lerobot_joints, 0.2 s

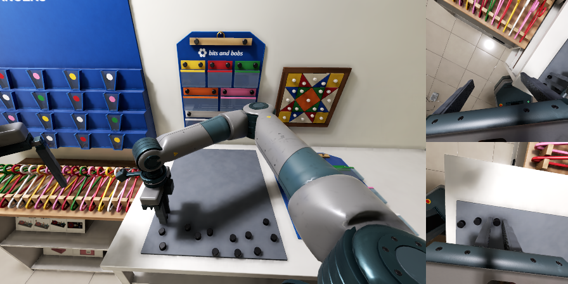R joints 89 34 -95 119 -93 86 33, 507 -119 822, 0 0 -100, 80 -60 0, 27. L joints 107 33 -90 96 105 -98 65, 608 157 1018, 0 0 -100, 0 -100 0, 128. Torso joints 600. Base. Head -35 33. Camera 129 -51 1346, 68 -48 -55, -57 -82 0
{"right_j1.pos": 89.4, "right_j2.pos": 33.7, "right_j3.pos": -94.7, "right_j4.pos": 119.2, "right_j5.pos": -93.2, "right_j6.pos": 86.0, "right_j7.pos": 32.7, "right_grip.pos": 21, "left_j1.pos": 106.9, "left_j2.pos": 32.7, "left_j3.pos": -89.7, "left_j4.pos": 96.2, "left_j5.pos": 105.1, "left_j6.pos": -97.7, "left_j7.pos": 64.7, "left_grip.pos": 100, "t1.pos": 600.3, "forward.pos": 0.0, "left.pos": 0.0, "turn_left.pos": 0.0, "pan.pos": -35.0, "tilt.pos": 32.9}

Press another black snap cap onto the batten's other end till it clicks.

{"right_j1.pos": 89.3, "right_j2.pos": 33.9, "right_j3.pos": -94.5, "right_j4.pos": 119.4, "right_j5.pos": -93.4, "right_j6.pos": 85.8, "right_j7.pos": 32.8, "right_grip.pos": 0, "left_j1.pos": 106.9, "left_j2.pos": 32.7, "left_j3.pos": -89.7, "left_j4.pos": 96.2, "left_j5.pos": 105.1, "left_j6.pos": -97.7, "left_j7.pos": 64.7, "left_grip.pos": 100, "t1.pos": 600.3, "forward.pos": 0.0, "left.pos": 0.0, "turn_left.pos": 0.0, "pan.pos": -34.9, "tilt.pos": 33.0}
